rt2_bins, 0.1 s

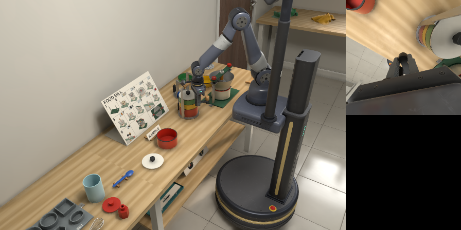R 345 248 172, 0 1 -100, 79 -62 -1, 25. Base. Camera -469 1530 1182, 50 -64 -59, -81 -58 -5

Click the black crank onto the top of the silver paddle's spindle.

0 123 108 134 128 128 137 255 128 128 128
